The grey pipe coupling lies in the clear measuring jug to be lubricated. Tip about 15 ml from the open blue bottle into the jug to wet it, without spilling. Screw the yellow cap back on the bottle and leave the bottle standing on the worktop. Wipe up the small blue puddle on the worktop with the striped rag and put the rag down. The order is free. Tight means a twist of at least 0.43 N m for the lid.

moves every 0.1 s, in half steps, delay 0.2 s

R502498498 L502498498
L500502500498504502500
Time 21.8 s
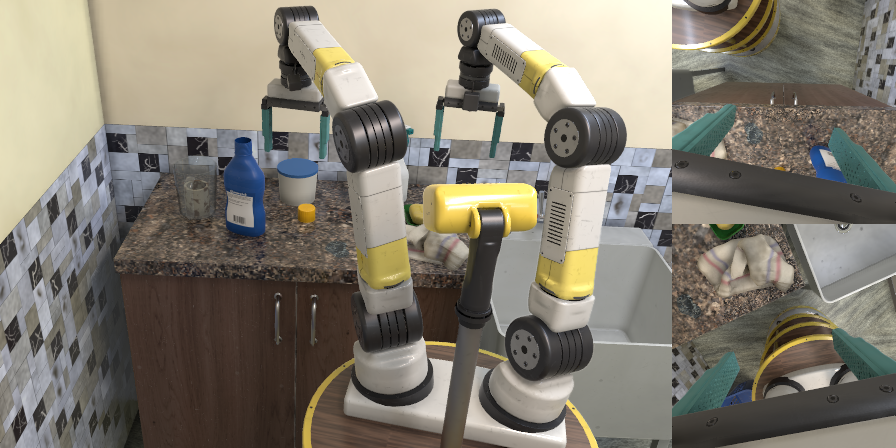C530 R574650601500600500598500478110e609609524 L481650591500600500403500522110e516608514

L497506506499510506500
R502500496 L493512517495518510500
L492518527491526517500
L487524535490534521500
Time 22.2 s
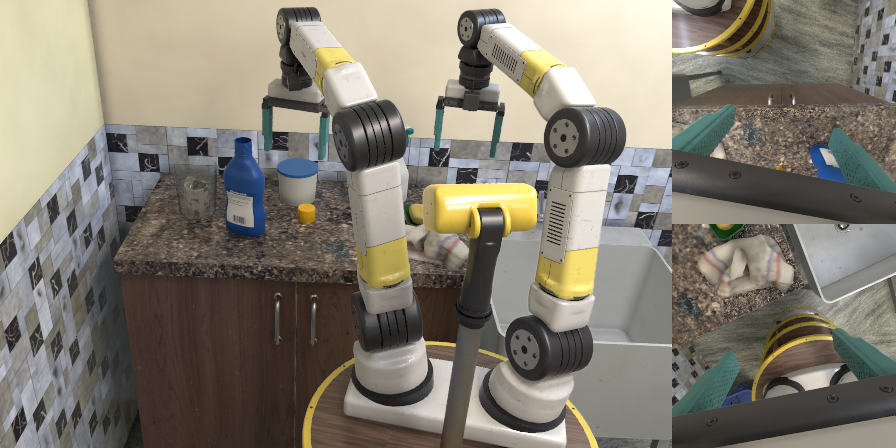C530 R574650601500600500597500478110e609609525 L480651593497600499404497527110e515608515

L485528539490540523500
L485528541490542525500
L485528541488542527500
L484528544488540527500
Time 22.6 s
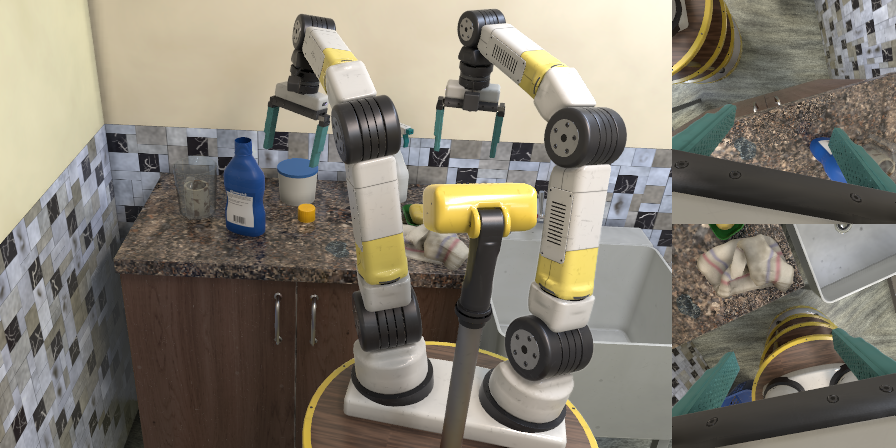C530 R574650601500600500598500478110e609609524 L478656600483598494414488549110e514608522

R500498498500500500475 L484526544488540525500
R498506502 L484526544490542525500
R495518512 L486526545490542525500
R492538527 L486526545488540525500
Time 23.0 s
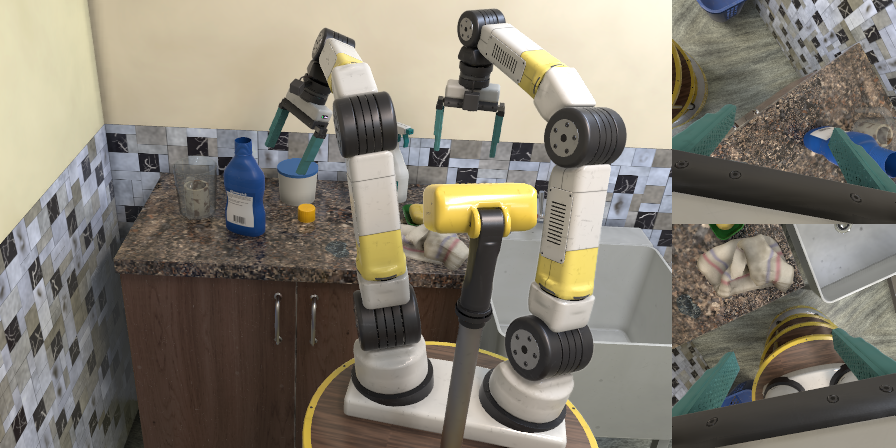C530 R574650601500600500598500478110e609609524 L473663611460591494440479577110e514608528

R486558543 L486526547488540525500
R481574556 L488526547490542525500
R479580560 L488526547490542525500
R479582562 L486524545488542525500
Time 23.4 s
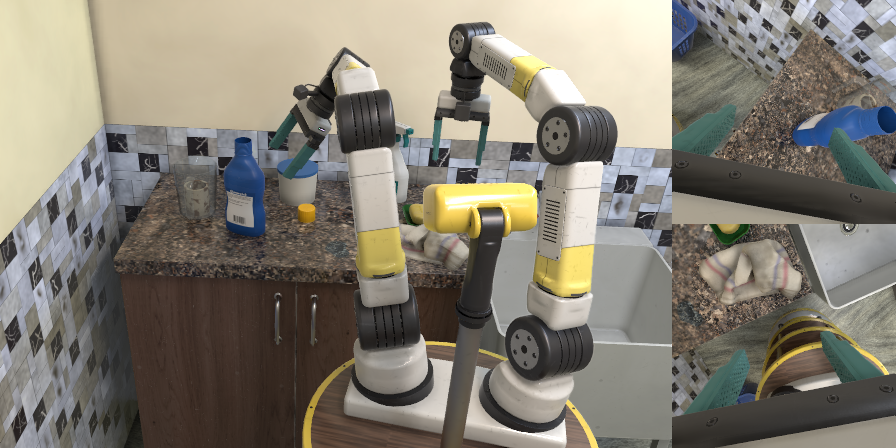C530 R571660609500600500598500478085e607610529 L470670622443582501471478593110e514608533

R477580562 L486524547488542525500
R477580562 L488526547490540525500
R477582562 L490526547490540525500
R479580562 L492522547490540523500
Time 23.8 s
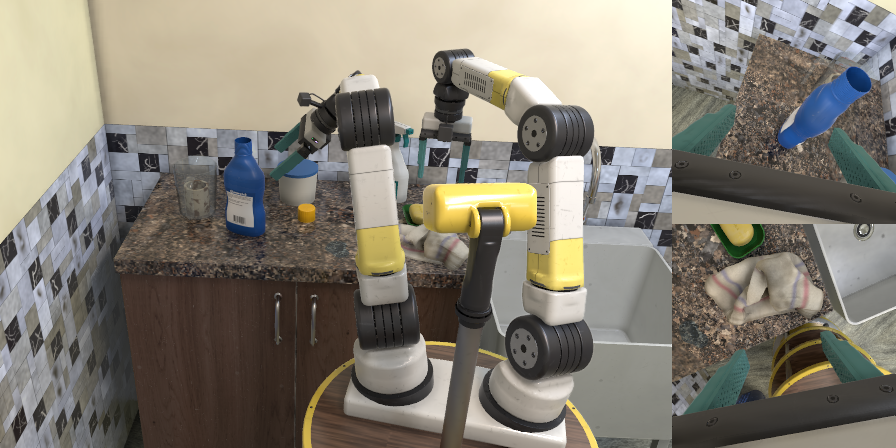C530 R566679623500600499598499478085e601614541 L467676633431571514505485599110e515609536

R481574558 L491520543490538523500
R486558545 L493518533492530519500
R490540529 L498512522495520512500
R495522514 L501504510499510506500
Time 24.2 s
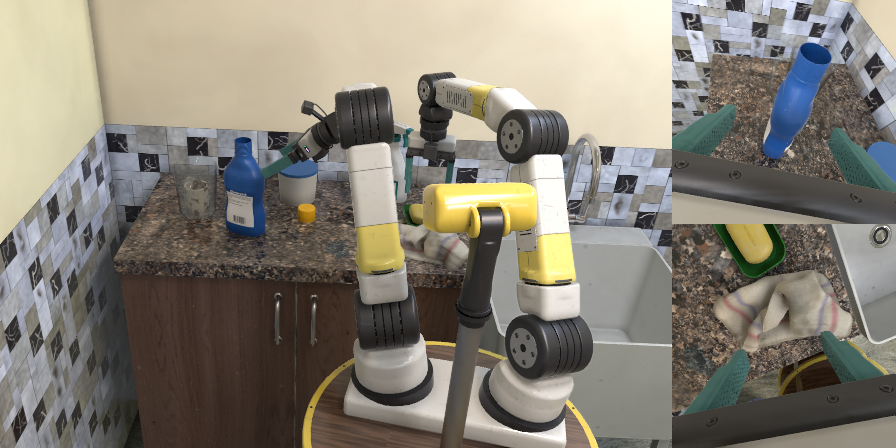C530 R561696637500600499597499478085e596621554 L464681644426560530535497594110e514610540

R498508504 L500500500500504502500
hold
hold
hold
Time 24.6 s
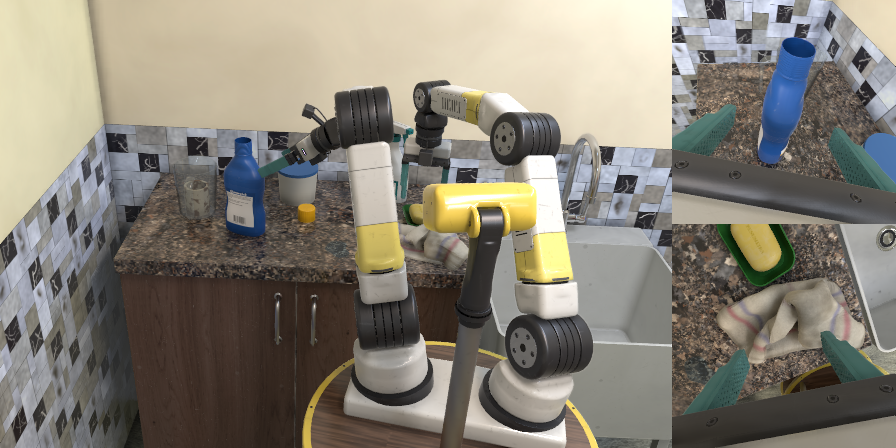C530 R560700640500600500598500478085e594624559 L464683646425557534542500591110e514610541

hold
L502496498
R503496494 L502494496
hold
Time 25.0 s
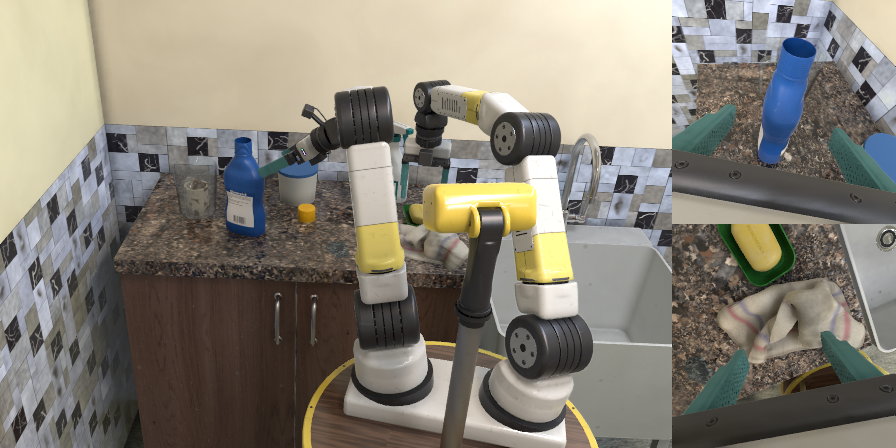C530 R560700640500600500598500478085e594624559 L464683646426557534542500591110e514610541

hold
L502498496
hold
R502500498 L502500498
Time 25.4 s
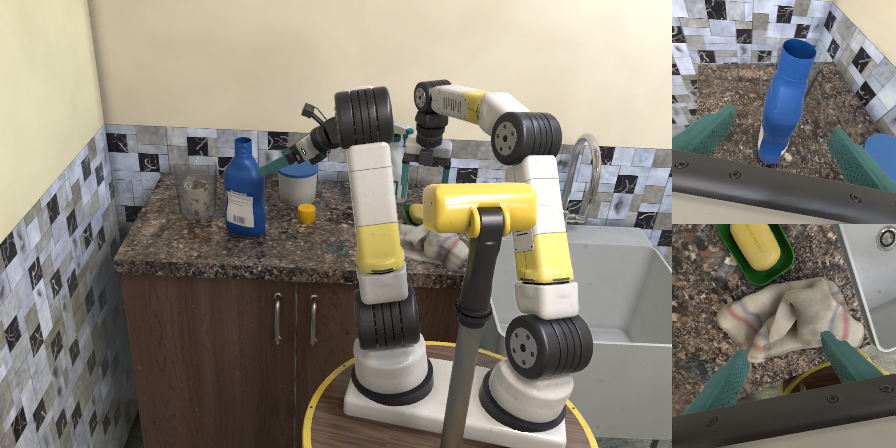C530 R560700639500600500598500478085e594624558 L464682646426557534541500591110e514610541

R502514498 L494510500
R504534498 L484526505
R504560500 L469548513
R506582500 L457568520
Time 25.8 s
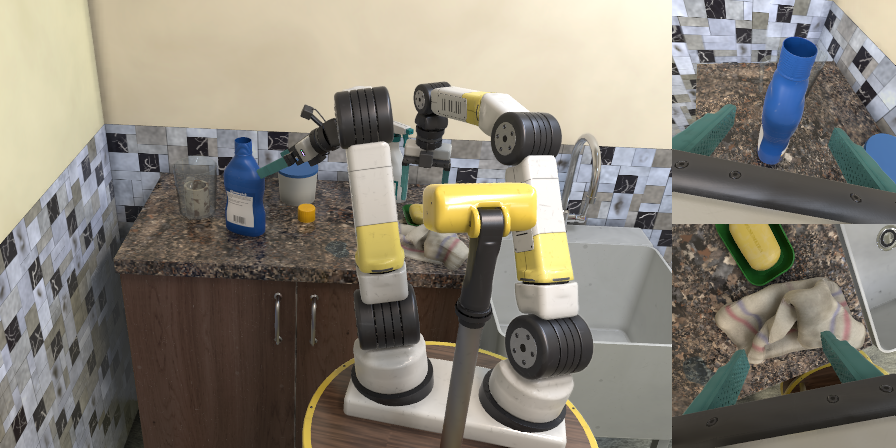C530 R560702639500600500598500478085e594624559 L463684646425557534542500591110e514610541

R506592500 L450580522
R504588500 L448582522
R502572498 L449572520
R502558496 L451558518
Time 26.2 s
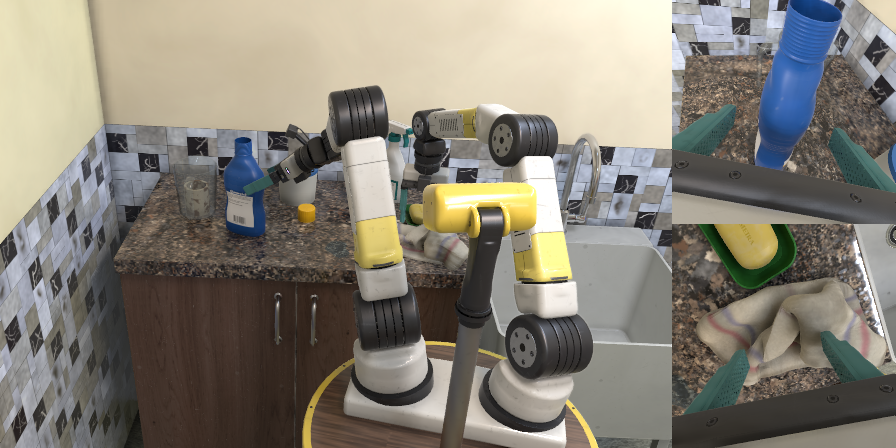C530 R561720640500600500598500478085e594626562 L453700651425558534541500591110e512613552

R502544496 L461540515
R502534498 L475524510
R502518498 L488510503
hold
